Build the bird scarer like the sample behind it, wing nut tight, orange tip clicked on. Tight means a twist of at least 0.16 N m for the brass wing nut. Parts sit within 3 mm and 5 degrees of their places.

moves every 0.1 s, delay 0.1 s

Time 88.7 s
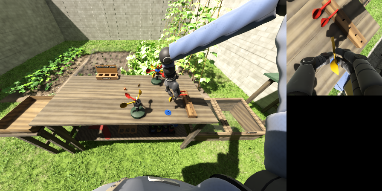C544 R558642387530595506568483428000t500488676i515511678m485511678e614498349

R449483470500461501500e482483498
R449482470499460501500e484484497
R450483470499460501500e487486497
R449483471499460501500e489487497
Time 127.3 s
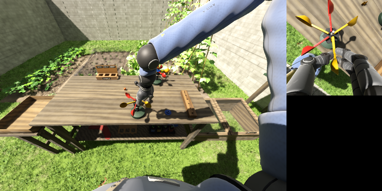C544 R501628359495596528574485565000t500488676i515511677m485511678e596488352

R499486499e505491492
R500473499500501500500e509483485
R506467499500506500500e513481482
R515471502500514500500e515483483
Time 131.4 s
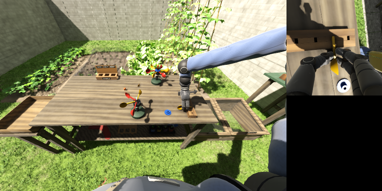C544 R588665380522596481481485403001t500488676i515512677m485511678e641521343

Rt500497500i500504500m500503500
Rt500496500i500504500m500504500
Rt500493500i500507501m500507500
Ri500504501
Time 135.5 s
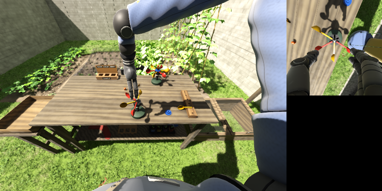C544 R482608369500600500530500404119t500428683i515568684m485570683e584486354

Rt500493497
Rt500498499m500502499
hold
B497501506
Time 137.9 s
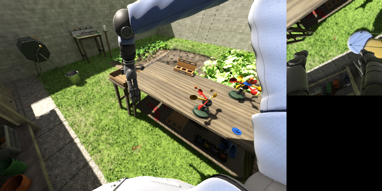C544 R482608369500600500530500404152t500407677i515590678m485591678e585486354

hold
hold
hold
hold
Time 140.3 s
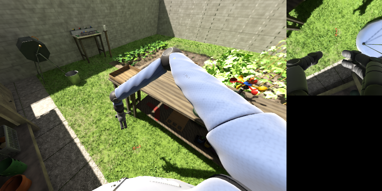C544 R453716366500600499529499404052t500456672i515529661m485531661e538563375

R500562498t500509492e486548492
R503562498t500507497e491548491
R506562499t500505499e495548490
R511561500t500494504i500499500m500499500e499547489
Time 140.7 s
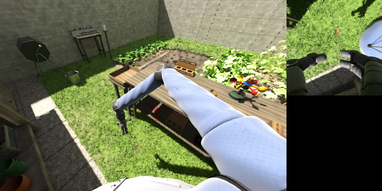C544 R452744365501600499530499405034t500469659i515526660m485526660e532584372

R517559500t500503500i500499500m500500501e506548488
R525556501i500501500m500501500e526558486
R532554502i500501500e545568482
R539552503e554569477
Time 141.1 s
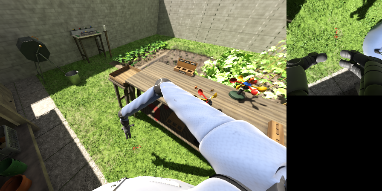C544 R459770365501600499530499405032t500471660i515525660m485525660e535605366

R541549503e543554478
R537543503e532541480
R528533503m500499500e524532483
R517519501e515519489
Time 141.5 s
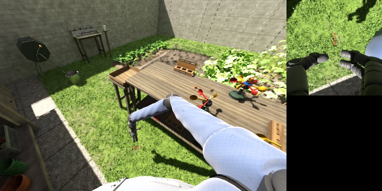C544 R474791367500600499530499405031t500473659i515526660m485526660e552629358

hold
R500499501
hold
hold
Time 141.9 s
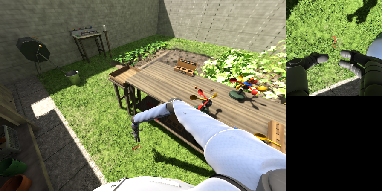C544 R479796367500600500530500405030t500473659i515526660m485525660e556633355

R500501499
R500505499e500508499
R500511499e500514500
R500516499e500519500
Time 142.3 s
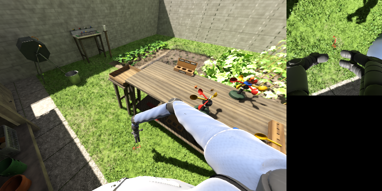C544 R479796367500600500530500405030t500473659i515526660m485525660e556633355

R499519500e499521499
R499523500e497524498
R500524500e497525498
R500523499e498524498
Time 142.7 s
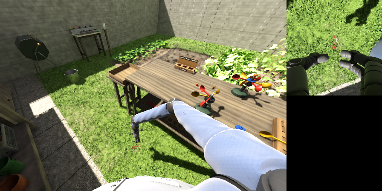C544 R479797367500600500530500405030t500473659i515526660m485525660e556633355

R500521500e499523499
R500520500e499522499
R500518500e500521500
R500518499e500521500
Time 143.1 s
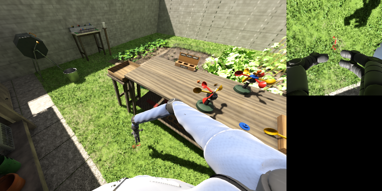C544 R479798368500600500530500405030t500473659i515526660m485525660e556634354

R500520499e499523499
R500519500e499522499
R500520500e499522499
R500520500e499522499
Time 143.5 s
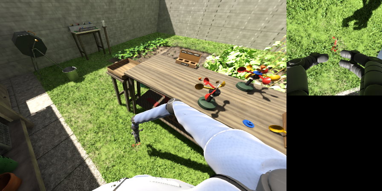C544 R479798368500600500530500405030t500473659i515526660m485525660e556634354

R500519499e499521499
R499517500e499520500
R500519500e499522499
R500520500e499522499
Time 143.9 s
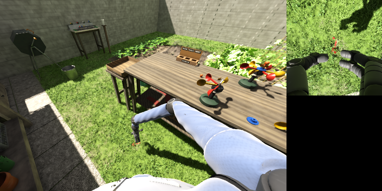C544 R479797368500600500530500405030t500473659i515526660m485525660e556633355

R500519500e499521500
R499519500e499522500
R500520499e499523499
R500520499e499522499
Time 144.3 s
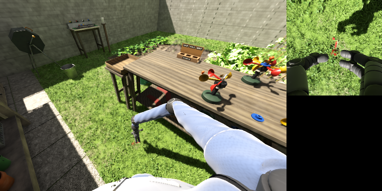C544 R479797368500600500530500405030t500473659i515526660m485525660e556633355

R500519500e500521500
R500515500e501520501
R500511500e502515502
R500506500e500509501
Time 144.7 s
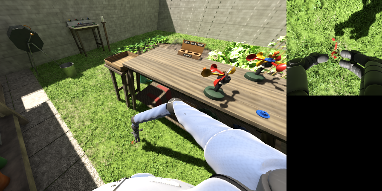C544 R479796368500600500530500405030t500473659i515526660m485525660e556633355

hold
hold
hold
hold
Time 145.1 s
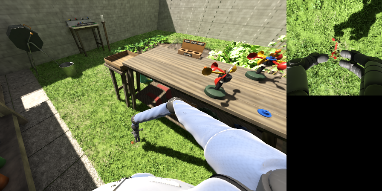C544 R479796368500600500530500405030t500473659i515526660m485525660e557633356

hold
R498517495500504500500
R497533491500508500500
R498536490500507500500
R499529496501504500500
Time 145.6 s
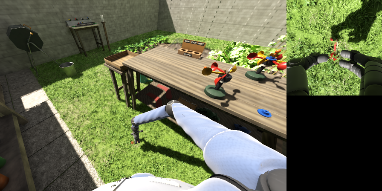C544 R478803366500600499525499403030t500473659i515526660m485525660e554639352

R499526498
R501523499
R500513500
hold
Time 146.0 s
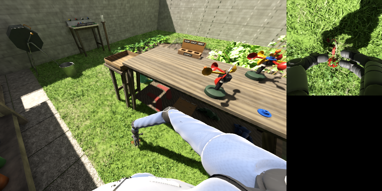C544 R478815365500600499521499402030t500473659i515526660m485525660e549647345

R500499500
hold
hold
hold
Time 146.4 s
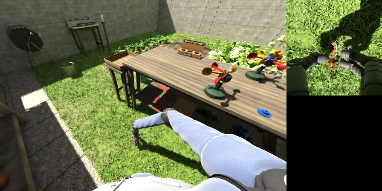C544 R478816365500600500521500402030t500473659i515526660m485525660e548648344

R501499500
R501500501
hold
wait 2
R500509500500501500500
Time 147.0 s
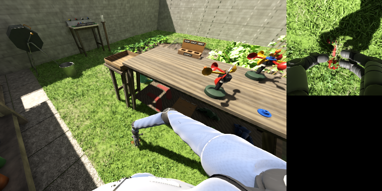C544 R478817365500600500521500402030t500473659i515526660m485525660e548648344

R501518501500502500500
R500519500
R500512501501501500500
R500506499
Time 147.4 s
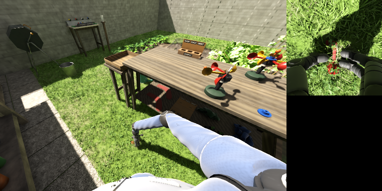C544 R478823366500600500519500402030t500473659i515526660m485525660e544652340

hold
hold
Rt500503501i500496501m500497501
Rt500504500m500496500
Rt500504500i500495500
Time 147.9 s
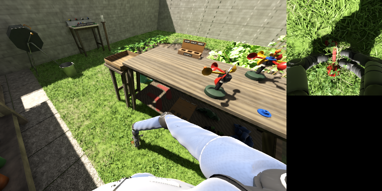C544 R478824366500600500519500402028t500474659i515525660m485524660e543653339

Rt500504500i500495500m500495500
hold
Rt500503500i500496500m500496500
Rt500503500i500495500m500496500
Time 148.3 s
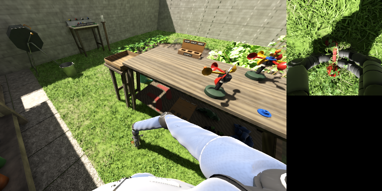C544 R478824366500600500519500402019t500478659i515520660m485520660e543653339

Rt500503500m500496500
Rt500504500i500496500m500496500
Rt500504500i500496500m500496500
Ri500496501m500496501
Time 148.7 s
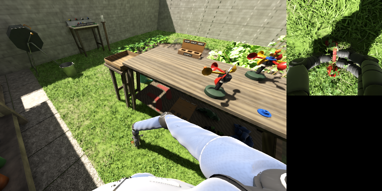C544 R478824366500600500519500402012t500481658i515515659m485515659e543653339

Rt500504501i500496501m500496501
Ri500496501m500496501
Rt500499500i500495500m500495500
Rt500500499i500499499m500499499
Rt500503498i500498499m500498499
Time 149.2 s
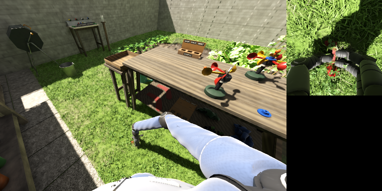C544 R478824366500600500519500402006t500484659i515512661m485512660e543653339

Ri500499499m500499499
hold
R500500501i500498499
R500497500
R500493500
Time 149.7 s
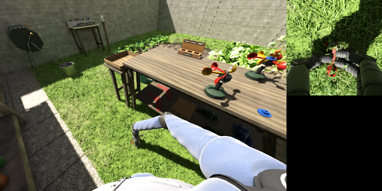C544 R478824365500600500519500402005t500484658i515512660m485512660e543653339

R501490500m500498499
R501490501
R499491500
R499490499
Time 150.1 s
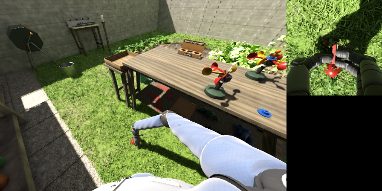C544 R478821366500600500519500402005t500484658i515512660m485512660e546651341

R500487499
R501484501
R500481501
R499478499
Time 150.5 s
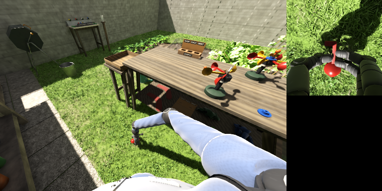C544 R478815366500600501519501402005t500484658i515512660m485512660e549648344

R500477499
R501478501
R500486500
hold
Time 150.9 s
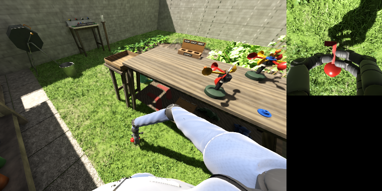C544 R478806365500600501519501402005t500484658i515512660m485512660e555643349

hold
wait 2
R500496499e499500498
R500492499e499495498
R500487500e499490498
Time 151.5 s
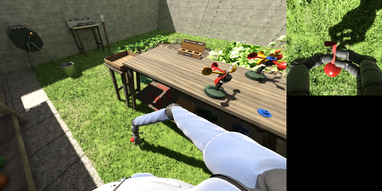C544 R478806365500600500519500402005t500484658i515512660m485512660e555642349

R500482500e498485499
R500478500e499481499
R500474500e500478500
R500472500e501477501
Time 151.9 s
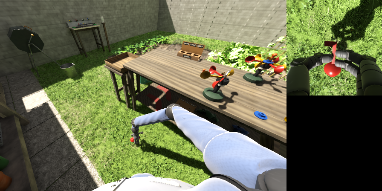C544 R478805365500600500519500402005t500484658i515512660m485512660e555643349

R500473500e500477501
R500477500e498479500
R500479499e498481499
R500478499e499481499
